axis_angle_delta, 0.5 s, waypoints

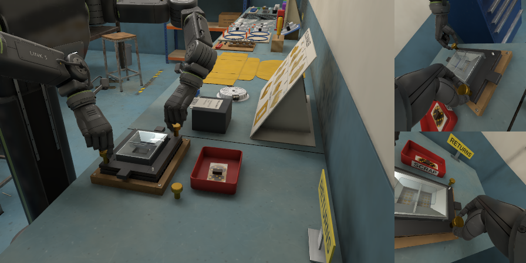R 421 -149 77, -1 2 -100, 94 -34 -2, 11, tips 10 24 103, 13 56 106, 5 38 53, -8 35 47, -18 35 42. L 501 45 78, 0 1 -100, 17 99 1, 11, tips 13 -23 105, 13 -56 105, 5 -38 53, -9 -36 47, -18 -35 43. Base. Camera 929 -600 473, -43 77 -47, 87 49 -1

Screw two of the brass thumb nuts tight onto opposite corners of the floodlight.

right position: 0.1 -0.2 0.1; rotation: -0.05 0.00 -1.00 26.4; gripper: 0.0; thumb: 0.5 1.2 -0.3; index: 0.2 -1.7 -0.5; middle: 0.0 0.0 0.0; ring: 0.0 -0.1 0.1; little: 0.0 0.0 0.0
left position: 0.0 0.1 0.0; rotation: -0.02 0.03 -1.00 25.7; gripper: 0.0; thumb: -0.1 -1.5 -0.4; index: 0.2 1.3 -0.4; middle: 0.0 0.0 0.0; ring: 0.0 0.1 0.0; little: 0.1 0.1 0.1
base: 0.0 -0.1 0.0
